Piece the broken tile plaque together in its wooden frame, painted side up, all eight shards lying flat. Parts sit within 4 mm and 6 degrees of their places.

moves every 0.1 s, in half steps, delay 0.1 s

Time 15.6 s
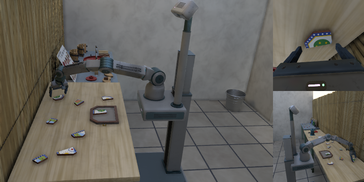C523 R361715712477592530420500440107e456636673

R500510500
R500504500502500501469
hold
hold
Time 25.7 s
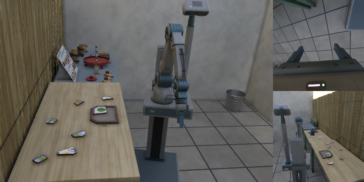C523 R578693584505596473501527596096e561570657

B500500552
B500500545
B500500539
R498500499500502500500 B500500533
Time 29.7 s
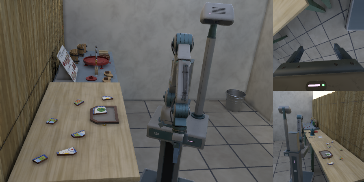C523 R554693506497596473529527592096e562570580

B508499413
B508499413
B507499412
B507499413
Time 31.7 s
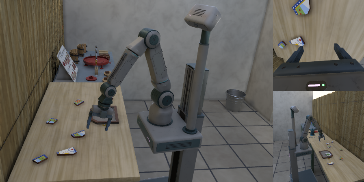C523 R455693563476596487592527528096e520570599

hold
hold
hold
R494500517498510499500 B500500500
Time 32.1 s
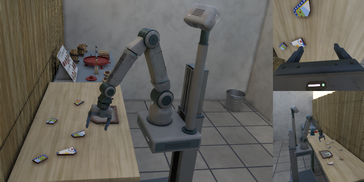C523 R455693564476596487592527527096e520570600

R484502535496520498500
R471504564495536497500
R463506589495550497500
R460506612495562497500
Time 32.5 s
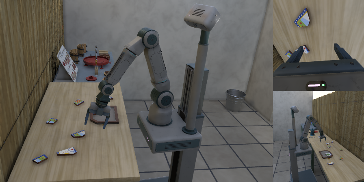C523 R450693573475596489596526508096e519570601

R460506626492568498500
R462508636491572500500
R466508640491570500500
R472508637492568503500
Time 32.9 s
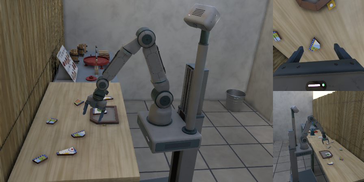C523 R442695600473596496589524460096e515571606

R480508636492566503500
R484508636492566503500
R489506636492564503500
R496508635494562504500
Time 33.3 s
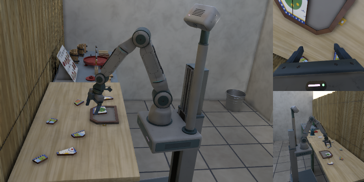C523 R438696628471596504559521422096e511572613

R501508633493562505500
R507508634492562507500
R511508636494562508500
R519510638494562508500e475518536
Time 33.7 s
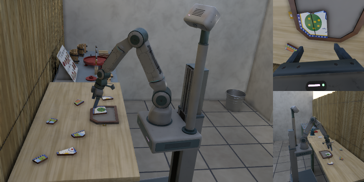C523 R438698657471595511517516403096e506575621

R522510637494562508500e473520540
R529510636492562507500
R534510635492562507500
R540512628490560506500
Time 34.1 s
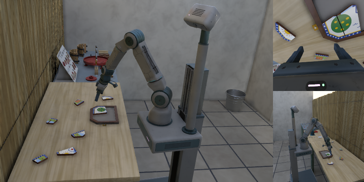C523 R444700686473594518472510405096e501579630

R541512622491558504500
R542514611491554504500
R539514594493546505500
R531512566495532504500
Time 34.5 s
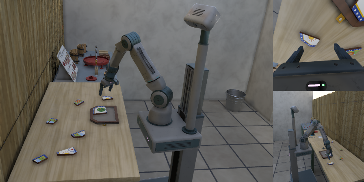C523 R452703710478595522436503423096e496585641

R520510540498520504500
R508506515
R502502505
hold
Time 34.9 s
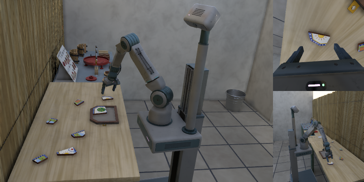C523 R456705718479595523427500432096e495588646

R500500500500500500500
R498502499
R498512499
R495524497
R493536496
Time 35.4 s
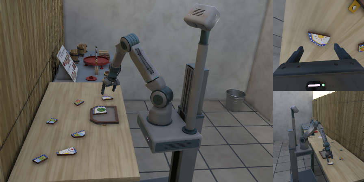C523 R455707718479595523427500432096e494589647

R488542496
R492538498
R496530498
R499522497
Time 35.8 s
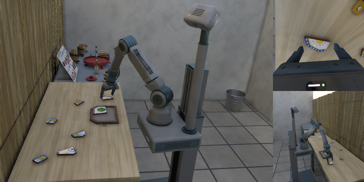C523 R454715717479595523427500432096e492593651

R501516498
hold
R500502500500498500469
R500500500
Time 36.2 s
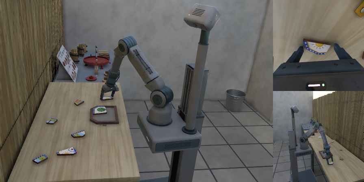C523 R454717717479595523427500432096e491594653

R500500500500500500500
hold
hold
hold
R499484497500498500500
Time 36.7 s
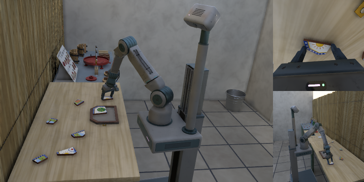C523 R454718717478595523427500432078e491594653

R498468490501492498500
R495460466505470494500
R490462436510448489500
R487468417515432488500
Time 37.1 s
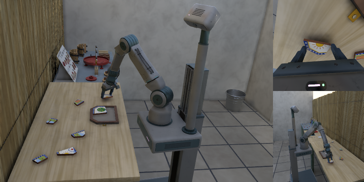C523 R453712712478595522438504422078e493591649

R489474407520424488500
R489478402518420487500
R490480402516418486500
R490484402514418485500
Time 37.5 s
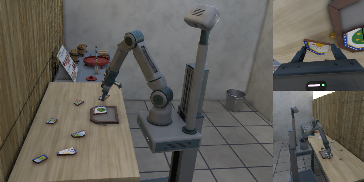C523 R450706693475594521489519402078e500582641

R491488403513418484500
R494490402513418484500
R496490403514418485500
R498492404515418488500
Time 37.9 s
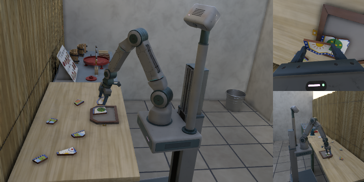C523 R449704672474595516548527417078e506577634

R498494407513420489500e516488470
R498498407507418486500
R500502408500418482500
R502504418486422479500
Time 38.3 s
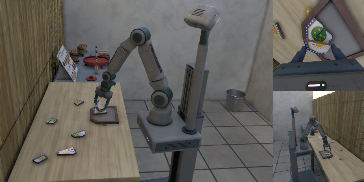C523 R449703652476597508589525462078e509574628

R501506428470430475500
R500508444462444474500
R501512455460456477500
R501514471468472484500
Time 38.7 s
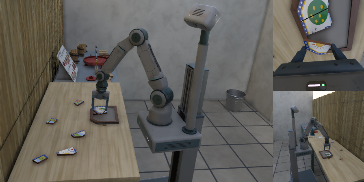C523 R449704638496598481600505504078e507577636

R501514485479486489500
R501510494489494495500
hold
hold
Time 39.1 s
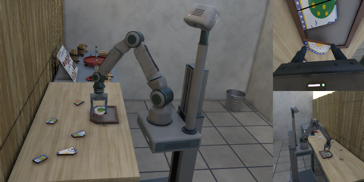C523 R449707635505595468599500515078e502583645

hold
R500502500
R500506500502500501500
R500510500
R500512500
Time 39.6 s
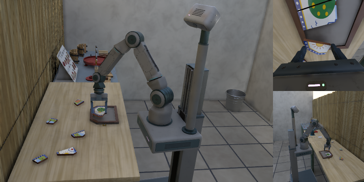C523 R449707635505595468599500515078e501583645

R501512498
R501512498
R500512500
R500512500
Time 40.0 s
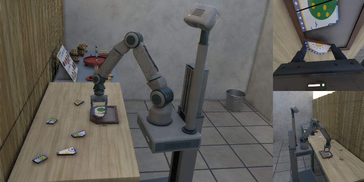C523 R449710635505595469599500515078e500584646

R500510500
R502510501
R502510501
R500510500
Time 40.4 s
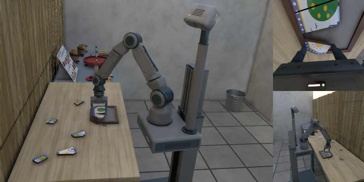C523 R449712635505595469599500515078e499586647

R498508499
R497508496
R497506496
hold
